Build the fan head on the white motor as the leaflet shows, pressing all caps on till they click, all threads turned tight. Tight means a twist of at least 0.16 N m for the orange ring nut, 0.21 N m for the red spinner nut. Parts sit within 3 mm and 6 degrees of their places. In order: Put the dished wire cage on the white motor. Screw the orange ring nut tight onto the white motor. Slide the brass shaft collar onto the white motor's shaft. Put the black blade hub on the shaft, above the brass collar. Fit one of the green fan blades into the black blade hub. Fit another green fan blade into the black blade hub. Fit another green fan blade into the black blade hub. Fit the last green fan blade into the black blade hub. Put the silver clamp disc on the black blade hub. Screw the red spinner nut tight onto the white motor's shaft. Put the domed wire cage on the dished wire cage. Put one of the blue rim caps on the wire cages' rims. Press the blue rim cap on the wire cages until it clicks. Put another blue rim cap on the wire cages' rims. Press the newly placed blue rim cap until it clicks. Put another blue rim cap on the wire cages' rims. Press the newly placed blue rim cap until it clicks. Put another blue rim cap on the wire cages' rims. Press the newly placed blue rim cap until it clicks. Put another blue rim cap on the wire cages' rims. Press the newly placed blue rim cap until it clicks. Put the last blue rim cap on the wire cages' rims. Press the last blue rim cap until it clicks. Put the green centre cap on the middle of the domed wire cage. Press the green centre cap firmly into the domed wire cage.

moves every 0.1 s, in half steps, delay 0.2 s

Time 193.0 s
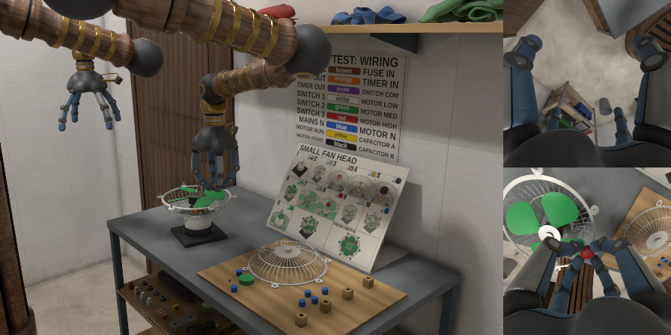C516 R470610582500600499529499404024t500478678i521499679m500522679r478500679e526511495 L357578661500600500577500436195t500610679i610500679m500390679r390500679e424518582

R451506542502486501500
R473504523502492501500
R487502508503496499500
R497500501503498499500
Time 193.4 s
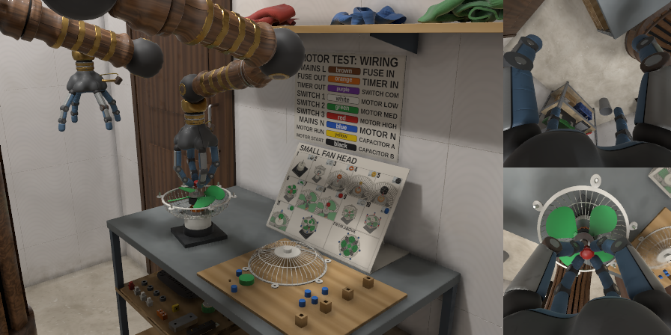C516 R457612594500600499542499409024t500478678i521499679m500522679r478500679e515513510 L357578661500600500577500436195t500610679i610500679m500390679r390500679e424518582

R499500497
hold
hold
hold
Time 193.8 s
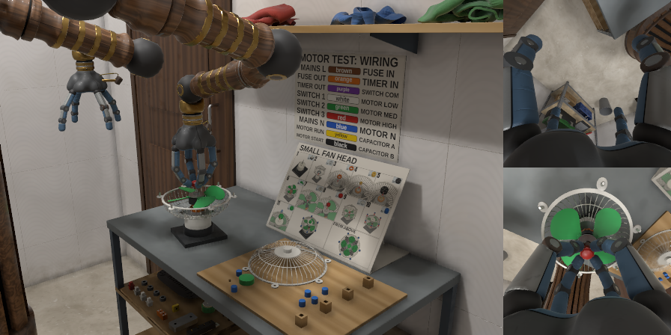C516 R456612594500600500543500410024t500478678i521499679m500522679r478500679e513513512 L357578661500600500577500436195t500610679i610500679m500390679r390500679e424518582

R499498497
R501498496
R503498495i488502495r512498494
hold
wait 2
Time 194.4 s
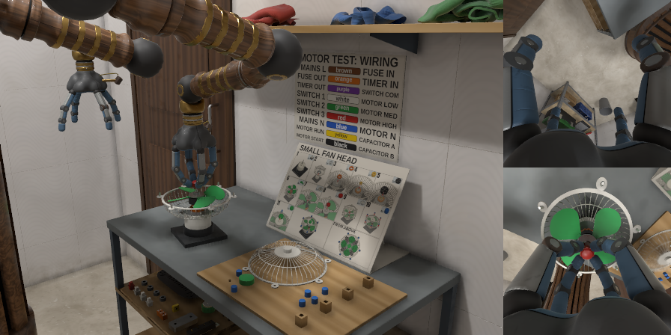C516 R456612594500600500543500410024t500478678i522500679m500522679r478500679e513513512 L357578661500600500577500436195t500610679i610500679m500390679r390500679e424518583

R499500497
R499502497
R498504496
R499506497
R499508497
